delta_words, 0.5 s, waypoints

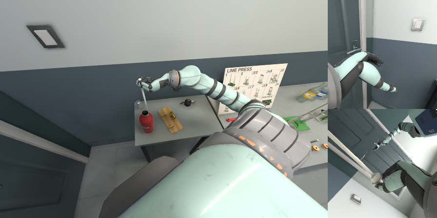R -86 282 344, -89 4 44, -45 -9 -89, 0, tips 13 29 104, 14 47 105, 5 38 53. L -522 408 26, 40 57 72, 77 21 -60, 70, tips 13 2 105, 18 -80 105, 4 -81 105. Base. Head -36 52. Camera 668, 2 81 59, 100 -3 0

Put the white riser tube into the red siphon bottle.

R down 12 near 19 tipaway 6 ccw 2 tipleft 5 close 1t501510497i501490496m500500500 L right 0 close 1t500500499i500500500m500500500 B500500500 E500500
